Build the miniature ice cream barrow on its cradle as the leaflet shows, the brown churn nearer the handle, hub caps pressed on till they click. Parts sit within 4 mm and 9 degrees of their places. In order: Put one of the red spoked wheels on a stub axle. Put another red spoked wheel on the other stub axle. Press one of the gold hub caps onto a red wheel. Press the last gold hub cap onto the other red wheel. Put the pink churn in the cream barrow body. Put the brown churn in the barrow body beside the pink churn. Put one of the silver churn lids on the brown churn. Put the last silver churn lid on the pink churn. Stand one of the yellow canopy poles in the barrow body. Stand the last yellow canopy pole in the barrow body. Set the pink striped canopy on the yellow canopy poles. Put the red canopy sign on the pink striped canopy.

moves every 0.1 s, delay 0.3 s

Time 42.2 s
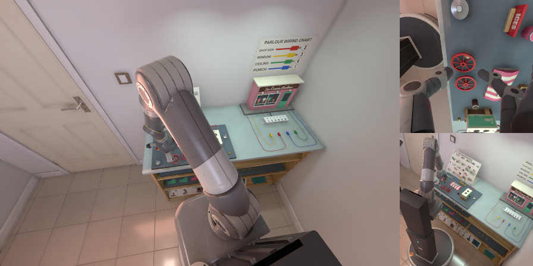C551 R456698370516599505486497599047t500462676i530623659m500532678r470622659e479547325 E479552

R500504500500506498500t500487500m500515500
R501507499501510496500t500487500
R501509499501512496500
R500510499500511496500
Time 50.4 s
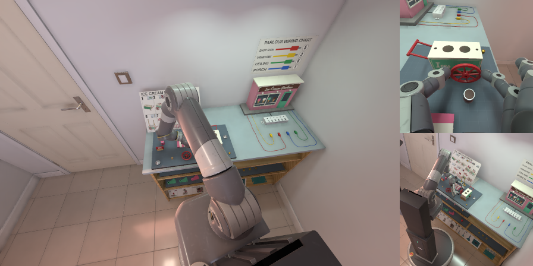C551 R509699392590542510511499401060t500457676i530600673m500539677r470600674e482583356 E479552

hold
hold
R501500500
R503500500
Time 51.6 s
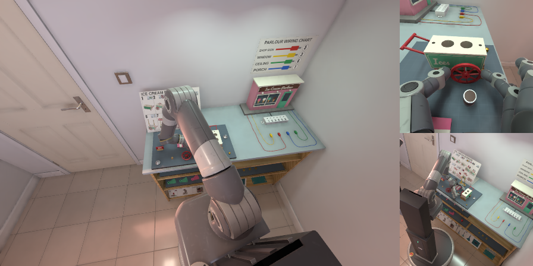C551 R512703393590541512513500401060t500457676i530600673m500539677r470600674e481586357 E479552

hold
Rt500503500m500497500
Rt500501500m500499500
R499499500t500498500m500501500
R498499500t500497500m500503500
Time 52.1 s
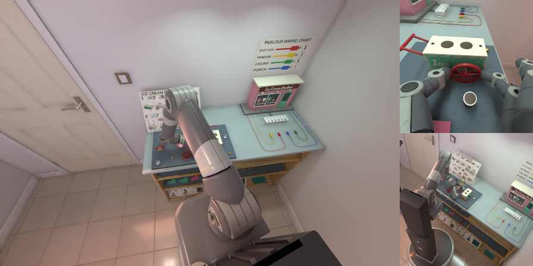C551 R512704393590541512513500401060t500457676i530600673m500539678r470600674e482586358 E479552

R498500499t500497500
R498501499t500498500i500504498m500503500r500504498
R496500499i500513492r500514491
R494500499i500518489r500516490
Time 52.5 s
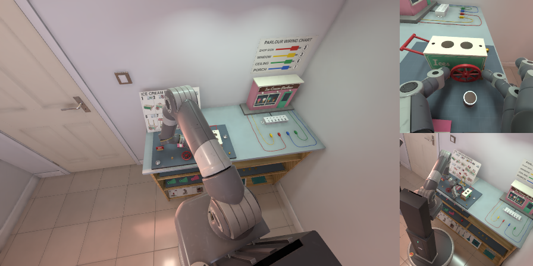C551 R512704393590541512513500401064t500455676i530600673m500542678r470600674e482585358 E479552

R493500499i500517489r500516489
R494500499i500511492r500512491
Ri500505495r500508493
Ri500503497
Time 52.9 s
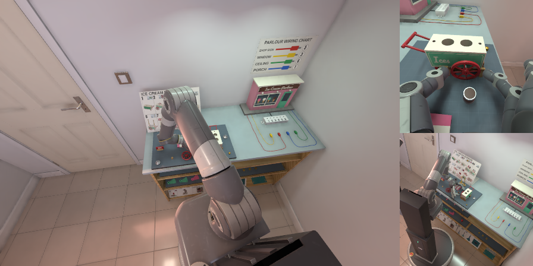C551 R510704392590541512513500401067t500454676i530616664m500544678r470614666e481586357 E479552

Ri500503497r500502498
Ri500505496r500505496
Rt500504500i500504496m500496500r500504496
R500501500t500512500m500488500
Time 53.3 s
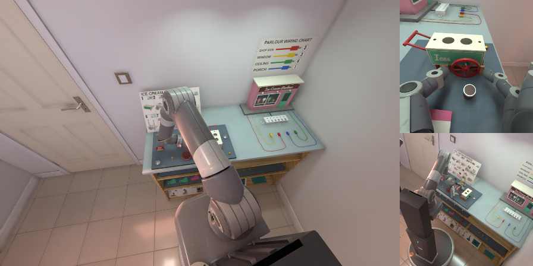C551 R508704392590541512513500401067t500453676i530620661m500544678r470621660e480586357 E479552

R500502500t500512500r500501499
R500502500t500512500m500488500
R500502500t500501500m500498500
R500502500t500504499i500496503m500494499r500496504
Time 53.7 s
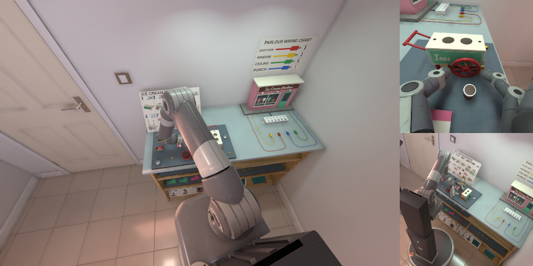C551 R509704392590541512513500401054t500459676i530624657m500537678r470624657e480586357 E479552

R500502500t500505500i500501500m500496500r500499500
Rt500505500i500501499
R501501500t500504501
R501501500t500502500i500499501m500496500r500503497
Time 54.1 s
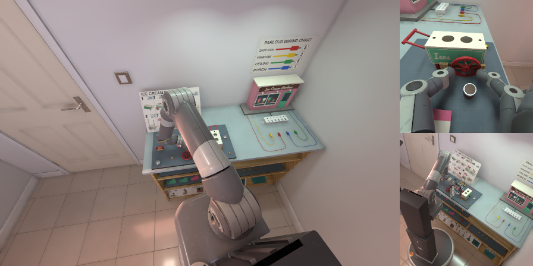C551 R508705392590541512513500401040t500466676i530623658m500529678r470624658e480587357 E479552

R500501500i500501500m500500501
Rm500501500r500503497
R501500500t500501500
R504500500r500503497
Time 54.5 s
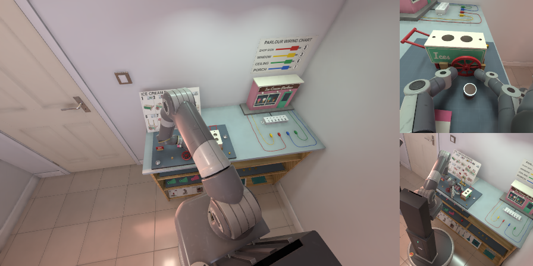C551 R509705392590541512513500401032t500470676i530624657m500525678r470619662e479588357 E479552

R506500501r500503497
R507500501t500501500r500503497
R506500501e506499503
R505500501r500505496
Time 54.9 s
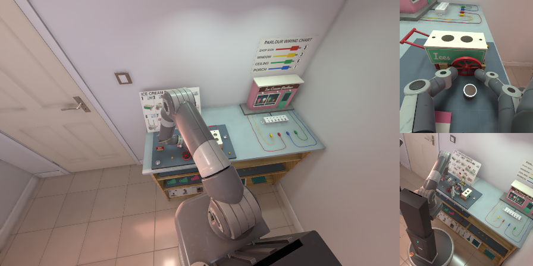C551 R510706392590541512513500401033t500471676i530625657m500527678r470618663e480588357 E479552

hold
R501500500
Rr500505496
R498500499r500505496
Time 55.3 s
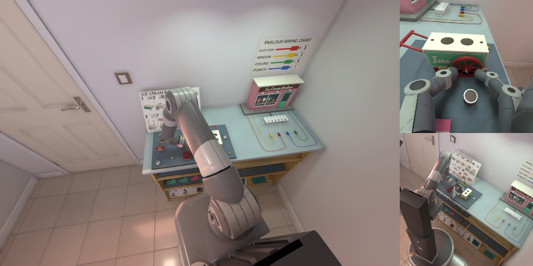C551 R512706393590542512513500401032t500471676i530625657m500527678r470617664e482587358 E479552

R496500499
hold
Rr500502498
hold
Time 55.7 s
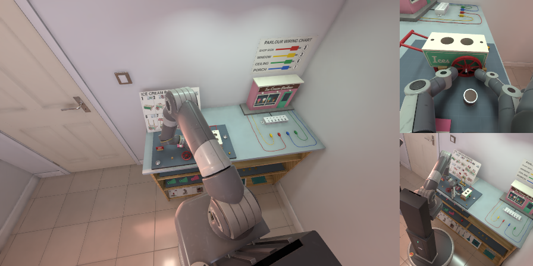C551 R511706393590541512513500401033t500471676i530625657m500527678r470623658e481587358 E479552

hold
hold
R493498499500503502500t500496499m500504500
R486494499500508505500t500486499m500513500
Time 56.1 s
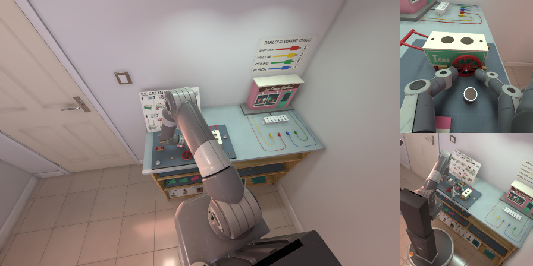C551 R511706392590541512513500401033t500471676i530625657m500527678r470623659e481588358 E479552

R488486500500515509500t500478499m500520500
R494479501500523514500t500482500m500517500
R497478501501527516500
R495481499503528517500e543480506
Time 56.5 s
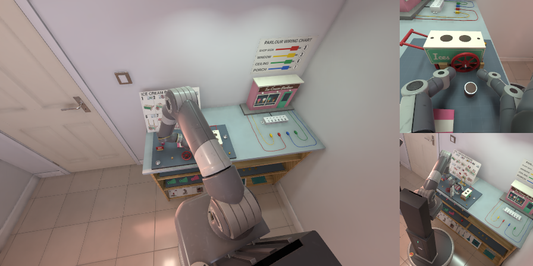C551 R507704392589546504505500400048t500464676i530625657m500535678r470623659e482587358 E479552

R491486496505528516500e544483505
R490489494506528516500
R490493493508528515500
R490494493510529514500
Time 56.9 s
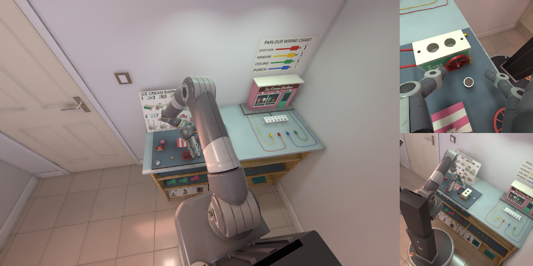C551 R504696391571566474465501406075t500450676i530625657m500548678r470623659e497577360 E479552

R490496492511529513500
R490497492512528512500
R489497491513528511500
R489497491515528510500
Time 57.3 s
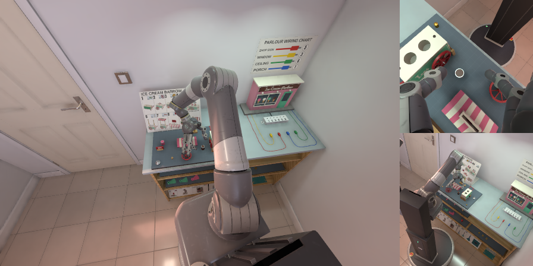C551 R498693388541583461430501429076t500449676i530625657m500548678r470623659e514569360 E479552

R489498491516528508500
R489499490516528507500
R488499489516528505500
R488499489517528503500
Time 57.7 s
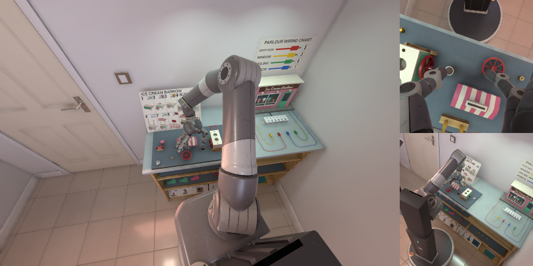C551 R493693384513594469407501464076t500449676i530625657m500548678r470623659e527559353 E479552

R487499490516526501500
R487499490515524499500
R488500491513522498500
R489501492511518497500
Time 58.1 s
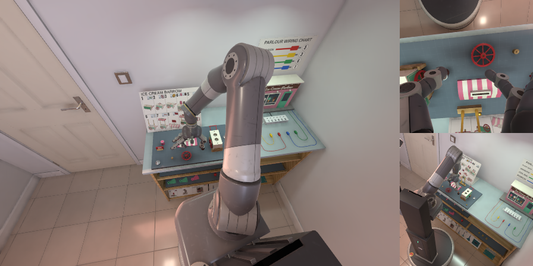C551 R487692381500600492400500507076t500449676i530625657m500548678r470623659e528547342 E479552

R490501492510517496500e466492483
R490500493510517496500e469495485
R489501493510516495500e469498487
R488501492509516494500e469502489
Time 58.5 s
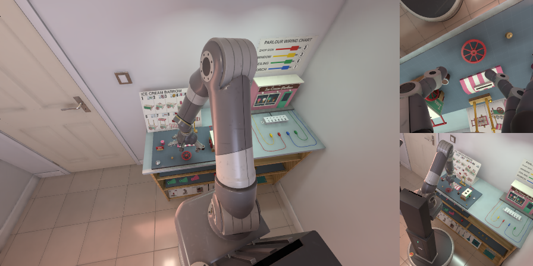C551 R482693377504599510407500538076t500449676i530625657m500548678r470623659e513540332 E479552

R487503492509518493500e469506494
R487508493510520491500e464512499
R488512494510520491500
R492515496507514493500
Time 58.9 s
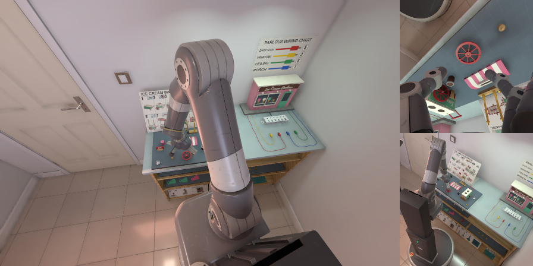C551 R477693374515597521421500561076t500449676i530625657m500548678r470623659e500539327 E479552

R498514499504508496500
R501509500
hold
hold
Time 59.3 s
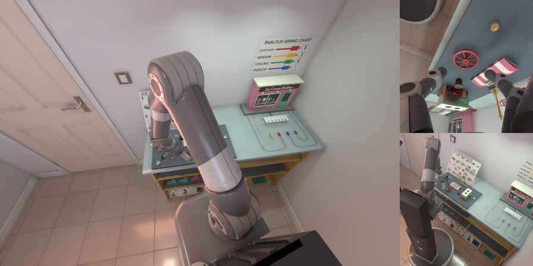C551 R474699372532591526438499579076t500449676i530625657m500548678r470623659e486545327 E479552

hold
R500505500500500499500
R500511500
R500516500
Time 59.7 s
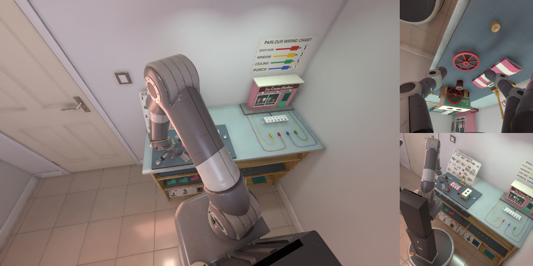C551 R474700372533591526440499580076t500449676i530625657m500548678r470623659e483547328 E479552

R500519500
R500515500
R500510500
R500505500
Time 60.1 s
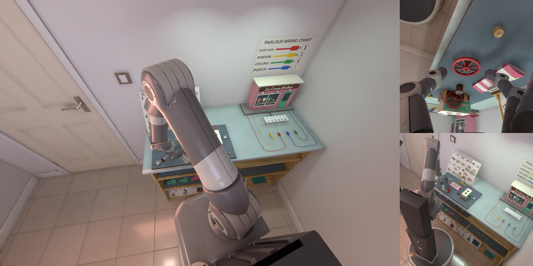C551 R474705372534591526440500580076t500449676i530625657m500548678r470623659e480550330 E479552

hold
hold
hold
Rt500509500m500492500r500502498
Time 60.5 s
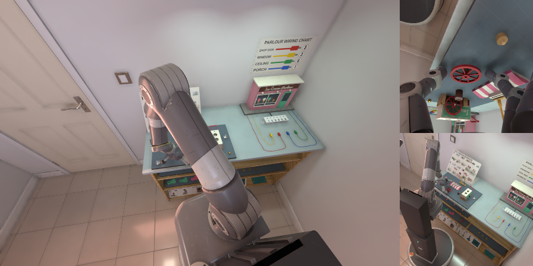C551 R474709372534591526440500580076t500449676i530625657m500548678r470623659e476554332 E479552

Rt500512500m500488500
Rt500512500m500489500
Rt500503500i500498502m500496500r500501499
Rt500503500i500494505m500493499r500498502
Rt500503499i500493506r500494504
R500499500t500505499i500493506m500491498r500493505
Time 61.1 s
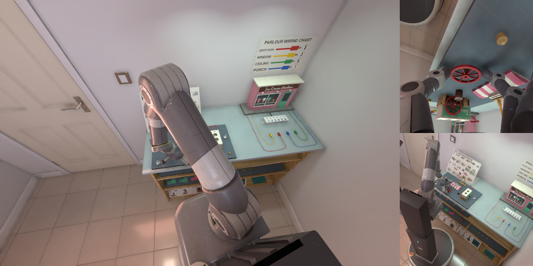C551 R474709372534591526440499580059t500458676i530625657m500540678r470622659e476554332 E479552

R501498500t500506499i500492506r500494504
R501494500i500492506r500499501
R500488500500500501500r500502499
R500477500498501503500i500494504
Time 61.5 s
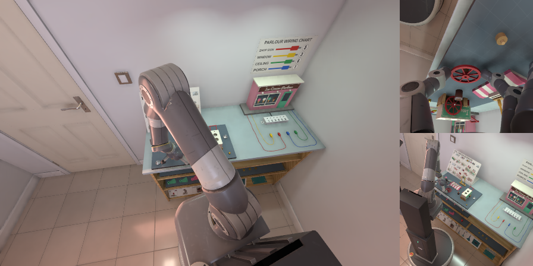C551 R474709372534591526440499580058t500458676i530619662m500539678r470613666e476554332 E479552

R501465501495502506500
R504456502493504509500
R507451503491505511500i500497502e550466480
R513454506490505513500e546471477
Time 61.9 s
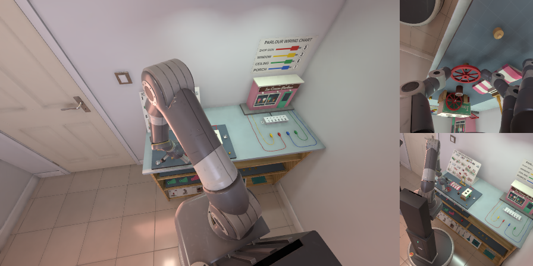C551 R474703372532591525440499580058t500458676i530610669m500539678r470611668e482549330 E479552

R523465509490506515500e543479483
R533476513490506515500e539487491
R538484516490506515500e536494498
R541489516490506516500e533499505
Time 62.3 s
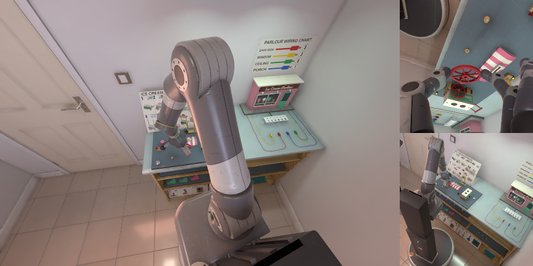C551 R476684373518598513445499584058t500458676i530606671m500539678r470611668e502535322 E479552

R542493516490506517500e531503511
R544496517490507519500e530508517
R546498517490507520500e529513523
R548500518491507521500e533518528
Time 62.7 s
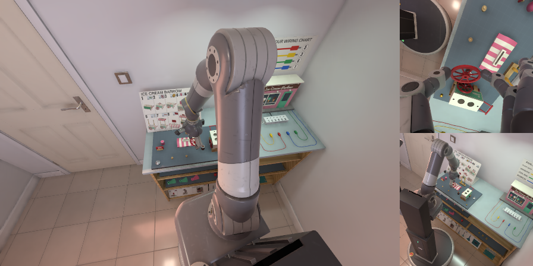C551 R492675379495600498453499588058t500458676i530605672m500539678r470611668e517532319 E479552

R549502519491508522500e542525532
R552505519491508523500
R554507518492508523500
R552512517493508522500
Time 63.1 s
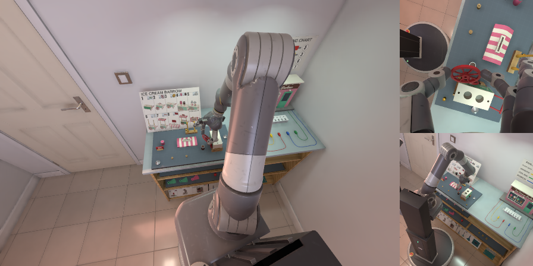C551 R511674386466593486462500592058t500458676i530605672m500539678r470611668e531537328 E479552

R550516517494508521500
R542525514495507520500
R531535510496506518500
R520542506496505516500
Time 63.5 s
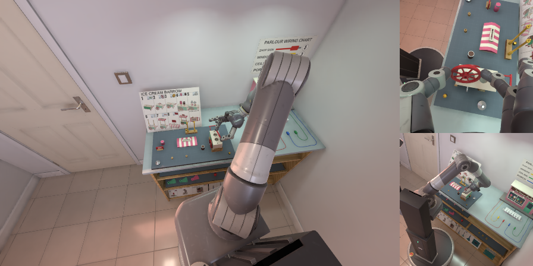C551 R533676393436574482473500596058t500458676i530605672m500539678r470611668e554553341 E479552

R509548503497505514500
R499546500498505512500
R492530498499503507500
R490514498
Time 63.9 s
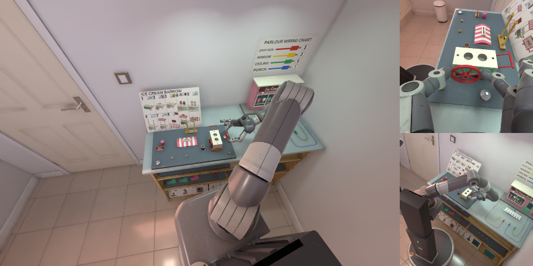C551 R547690398417553484481500598058t500458676i530605672m500539678r470611668e575580349 E479552

R493504498
hold
R501500500
hold
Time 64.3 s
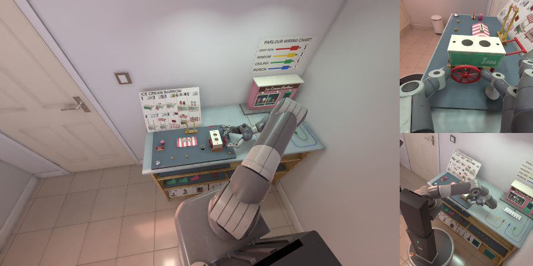C551 R545703398410542486485500599058t500458676i530605672m500539678r470611668e581597351 E479552

hold
R498499500
R498498500500499500500
R497499500
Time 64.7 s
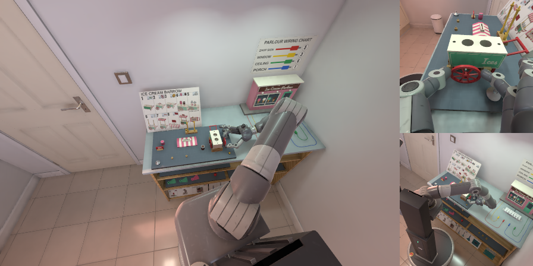C551 R544703398411543487485500599058t500458676i530605672m500539678r470611668e580596351 E479552

R496500499
R495500499
R495499499
R495500499
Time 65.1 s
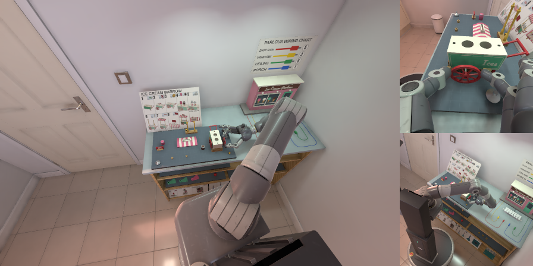C551 R543703398411543486485500599058t500458676i530605672m500539678r470611668e580596352 E479552

R496500499
R497500500
R499500500
hold
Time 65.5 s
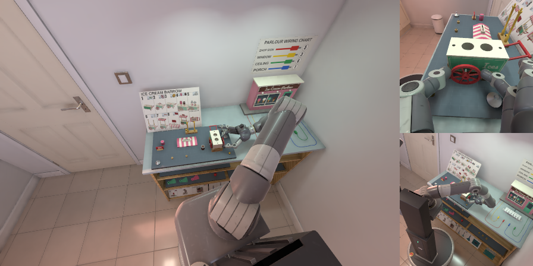C551 R541703397411543486485500599058t500458676i530605672m500539678r470611668e579595352 E479552

hold
Rt500504500m500496500
R501500500t500501500m500499500
Rt500499500m500501500
R502500500t500497500m500502500
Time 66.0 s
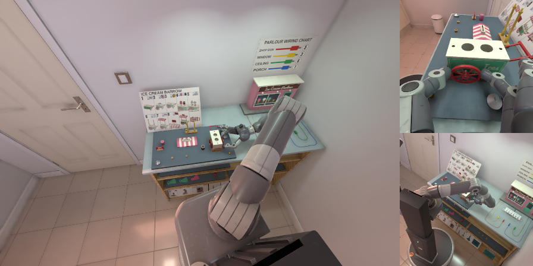C551 R541703397411543486485500599058t500458676i530605672m500539678r470611668e579595352 E479552

Rt500496500m500503500
R502500501
R504500501i500508495m500503500r500505496
R506500501i500512492r500508494
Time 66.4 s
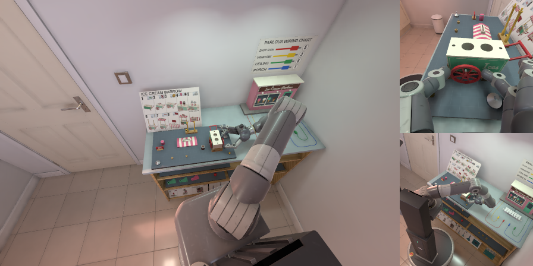C551 R541703397411543486485500599062t500456676i530605672m500541678r470611668e579595352 E479552

R507500501i500514489r500509493
R506500501i500510492r500508493
R503500500i500509492r500506495
Ri500508493r500504496
